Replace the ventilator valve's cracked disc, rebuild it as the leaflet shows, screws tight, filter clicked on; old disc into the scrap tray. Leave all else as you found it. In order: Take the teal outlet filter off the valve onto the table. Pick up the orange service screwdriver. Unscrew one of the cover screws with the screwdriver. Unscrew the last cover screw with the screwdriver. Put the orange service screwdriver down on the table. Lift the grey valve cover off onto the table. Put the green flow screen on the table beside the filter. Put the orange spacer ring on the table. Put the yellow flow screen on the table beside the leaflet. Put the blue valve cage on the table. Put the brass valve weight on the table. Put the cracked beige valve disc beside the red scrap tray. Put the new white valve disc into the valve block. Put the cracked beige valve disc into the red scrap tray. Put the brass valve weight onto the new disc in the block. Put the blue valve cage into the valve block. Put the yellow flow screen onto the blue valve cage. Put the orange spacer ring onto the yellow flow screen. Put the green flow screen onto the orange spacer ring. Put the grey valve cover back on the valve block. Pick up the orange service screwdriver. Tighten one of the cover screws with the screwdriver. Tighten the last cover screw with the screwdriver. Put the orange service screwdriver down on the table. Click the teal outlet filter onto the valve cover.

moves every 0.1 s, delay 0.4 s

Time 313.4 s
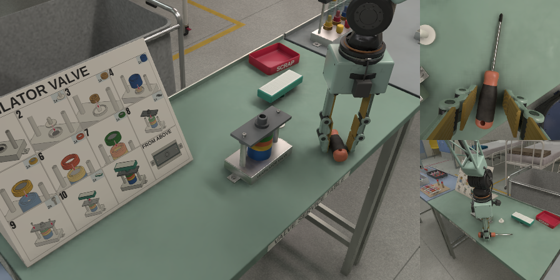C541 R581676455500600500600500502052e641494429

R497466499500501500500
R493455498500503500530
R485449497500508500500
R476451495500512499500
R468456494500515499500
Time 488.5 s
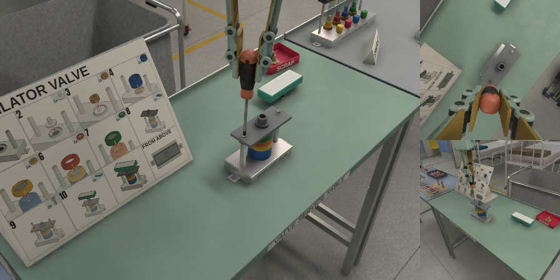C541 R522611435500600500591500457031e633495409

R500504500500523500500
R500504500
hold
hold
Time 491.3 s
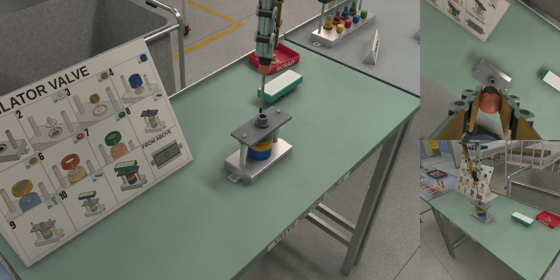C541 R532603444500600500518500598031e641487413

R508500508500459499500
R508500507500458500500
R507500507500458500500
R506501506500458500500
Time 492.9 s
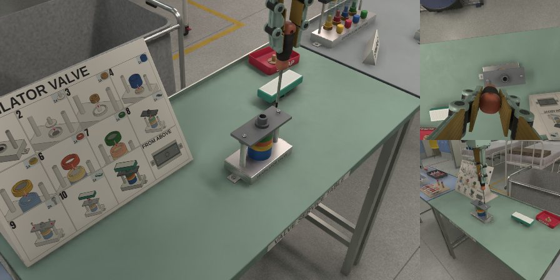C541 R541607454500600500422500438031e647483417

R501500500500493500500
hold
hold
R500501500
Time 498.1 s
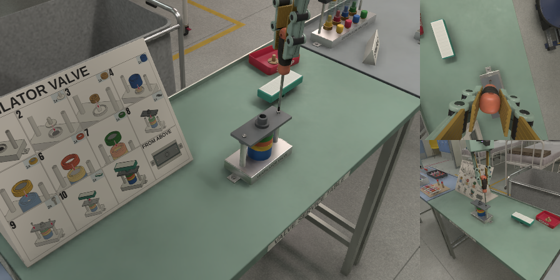C541 R542610455500600500536500407031e646484418

R500500500500458500500
R500500500500457500500
R500499500500457500500
R500499500500458500500
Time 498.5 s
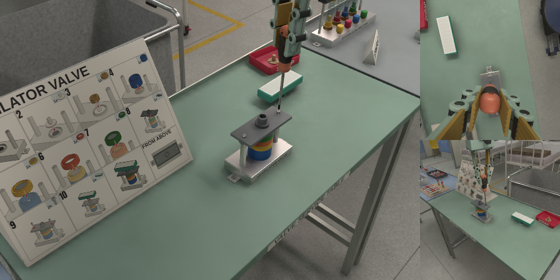C541 R542609455500600500556500417031e647484418

R500500500500458500500
R500500500500457500500
R500500500500457500500
R500500500500457500500
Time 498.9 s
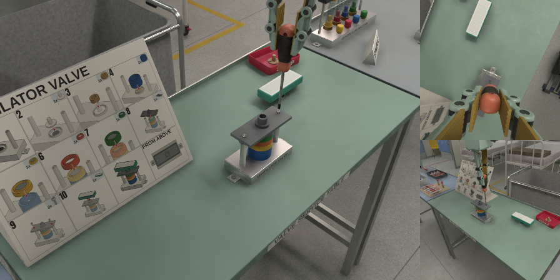C541 R542609455500600500594500465031e647484418

R501500500500457500500
R501500500500457500500
R500500500500457500500
R500500500500457500500
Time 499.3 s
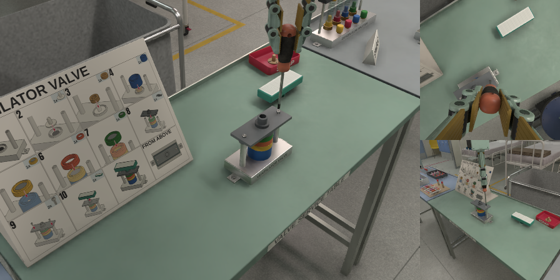C541 R542609455500600500597500526031e647484418

R500500500501457500500
R500500500501457500500
R500499500500457500500
R500499500500457500500
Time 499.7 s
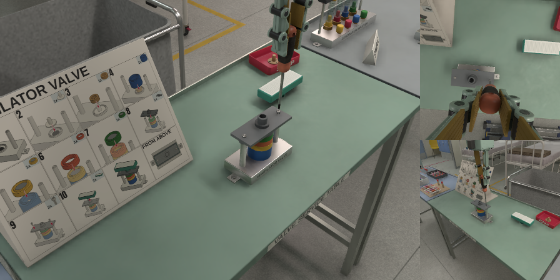C541 R542609456500600500564500577031e647484418

R500500500500457500500
R500500500500457500500
R500500500500457500500
R500499500500457500500
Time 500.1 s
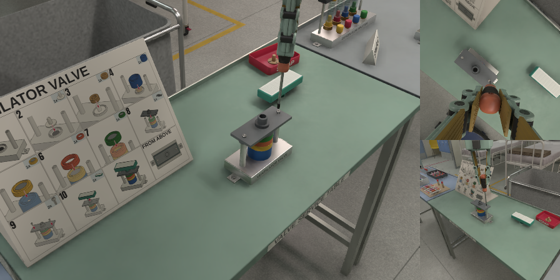C541 R542609456500600500507500600031e647484418

R500500500500457500500
R500500500500457500500
R501500500500457500500
R501499500500457500500
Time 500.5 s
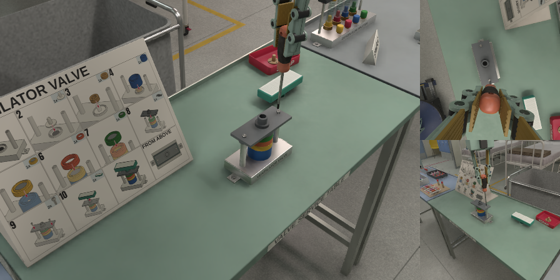C541 R542609456500600500447500585031e647484418

R500499500500457500500
R500500500500457500500
R500500500500457500500
R500500500500457500500
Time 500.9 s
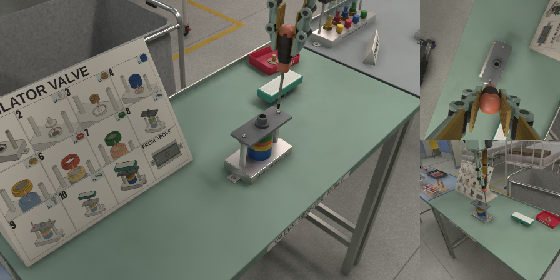C541 R543609456500600500408500538031e647484418

R500500500500458500500
R500503500500471500500
R500507500
R500507500500511500500
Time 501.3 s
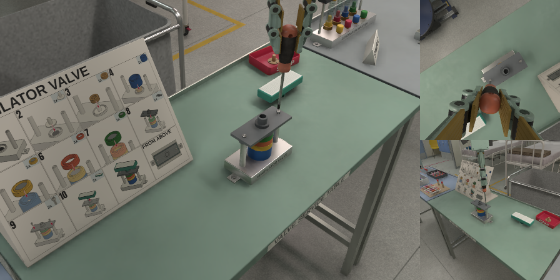C541 R543609456500600500403500477031e647484418

R500504500500530500500
R500503500500541500500
R500503500500544500500
R500503500500544500500
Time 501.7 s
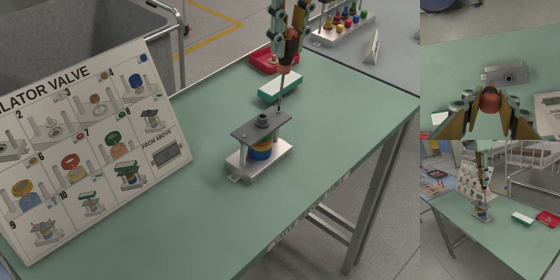C541 R543611456500600500409500458031e647484418

R500503500500544500500
R500503500500544500500
R500503500500544500500
R500503499500544500500
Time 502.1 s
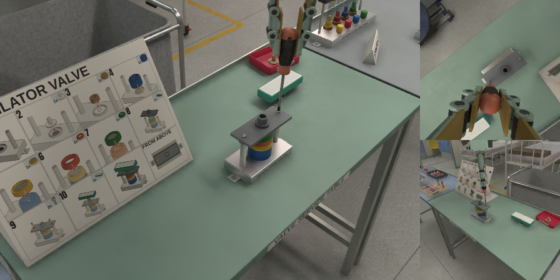C541 R543611455500600500401500517031e647484418

R500503500500544500500
R499503500500544500500
R499503500500544500500
R499503500500544500500
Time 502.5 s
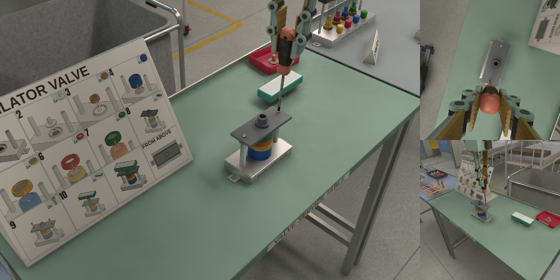C541 R543611455500600500429500571031e647484418

R499503500500544500500
R500503500500544500500
R499503500500544500500
R499503500500544500500
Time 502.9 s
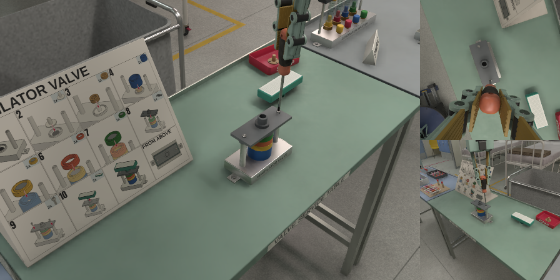C541 R543611455500600500484500599031e647484418

R499503500500544500500
R500503500500544500500
R500503500500544500500
R499503501500544500500
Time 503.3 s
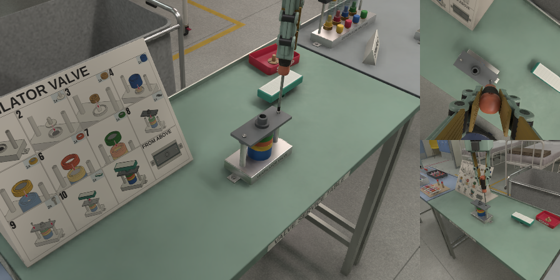C541 R543611455500600500545500589031e647484418

R499503501500544499500
R500503500500544500500
R500503500500544500500
R500503500500544500500
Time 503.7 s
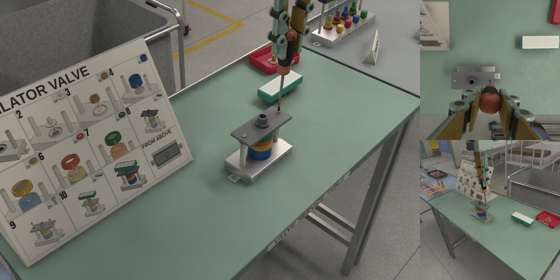C541 R542611455499600500589501547031e647484418

R499503501500544499500
R500503501500544500500
R500503501500544500500
R500503501500544500500
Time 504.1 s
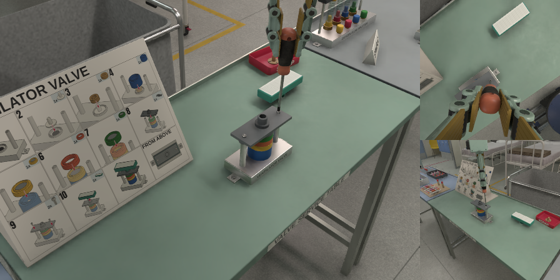C541 R542611455499600500599501486031e647484418

R499503501500544499500
R500503500500544500500
R500503500500533500500
R500503500500517500500
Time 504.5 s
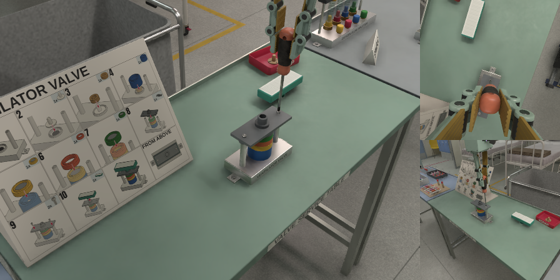C541 R542611455500600500573500431031e647484418

hold
hold
R500502500
R500499500
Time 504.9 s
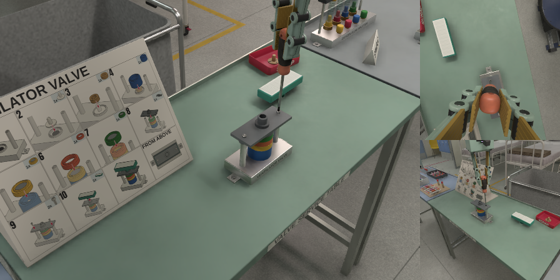C541 R542611455500600500535500406031e646484418

R500495500500497500500
R500494500500483500500
R500496500500467500500
R500500500500458500500
R500500500500457500500
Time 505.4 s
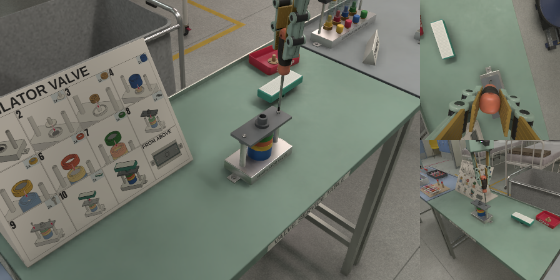C541 R542610455500600500536500407031e647484418

R500500500500457500500
R500500501500457500500
R500500500500457499500
R500499500500458500500
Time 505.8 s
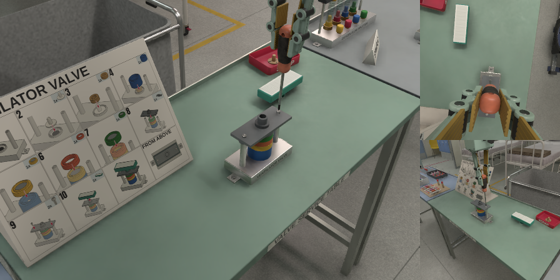C541 R542609455500600500579500438031e647484418

R500500500500457500500
R501500500500457500500
R500500500500457500500
R500499500500457500500
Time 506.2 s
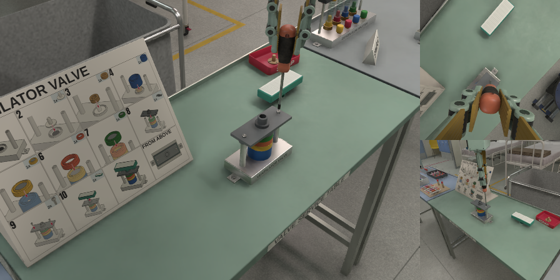C541 R542609455500600500600500495031e647484418

R500499500500457500500
R501500500500457500500
R501500500500457500500
R500500500500457500500
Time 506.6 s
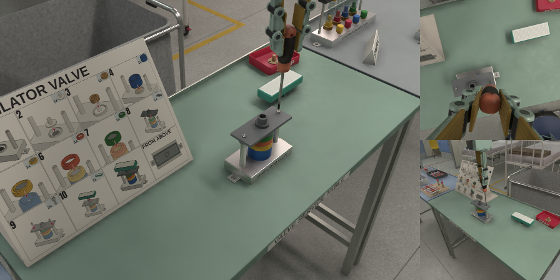C541 R542609455500600500584500554031e647484418

R500500500500457500500
R500500500501457500500
R500500500501457500500
R500499500500457500500
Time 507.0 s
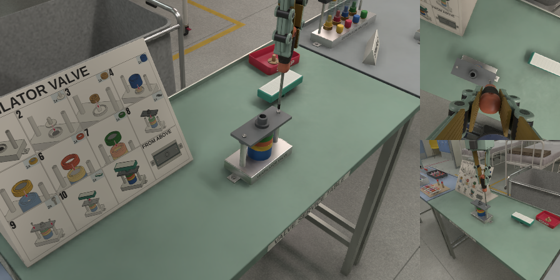C541 R542609455500600500537500593031e647484418

R500500500500457500500
R500500500500457500500
R500500500500457500500
R500499500500456500500
